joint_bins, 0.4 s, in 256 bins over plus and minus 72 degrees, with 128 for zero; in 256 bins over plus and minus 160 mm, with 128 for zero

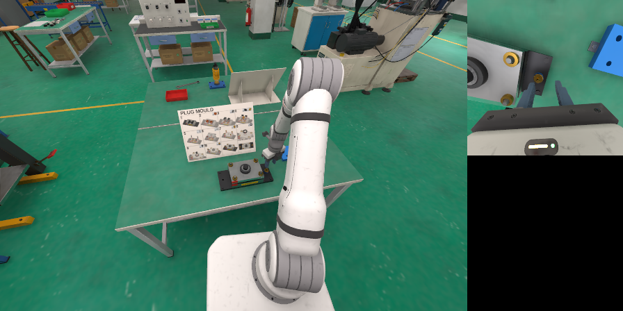R joints 12 41 113 0 26 141, 537 -99 881, 0 0 -100, 46 -89 1, 41. Torso joints 574. Base. Camera 0 145 1601, 64 -5 -76, -8 -100 0

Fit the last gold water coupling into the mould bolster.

139 131 113 129 140 66 95 128 128 128 128
